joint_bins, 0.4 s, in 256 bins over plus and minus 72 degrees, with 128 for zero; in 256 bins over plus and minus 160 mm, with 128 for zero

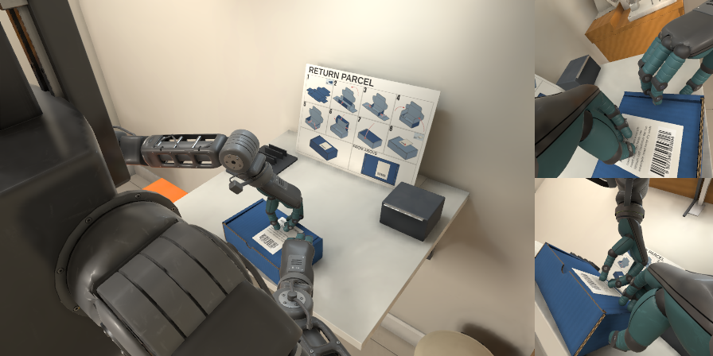R joints 8 56 -63 128 -48 -33 86, 393 -77 882, 51 32 -80, 67 44 61, 40, tips 15 20 124, 21 74 125, 4 74 125, -12 75 122. L joints 46 32 -68 110 46 -68 17, 451 7 899, -6 8 -99, -61 79 10, 7, tips 15 -34 125, 20 -55 124, 4 -57 124, -13 -60 122. Torso joints 393. Base. Camera -43 -448 1525, 58 57 -58, 66 -74 -8

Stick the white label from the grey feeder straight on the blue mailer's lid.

128 128 128 128 128 128 128 100 128 128 128 128 128 128 128 128 128 128 128 128 130 125 129 129 128 124 130 42 128 128 128 129 125 128 127 126 128 128 128 128 128 128 128 128
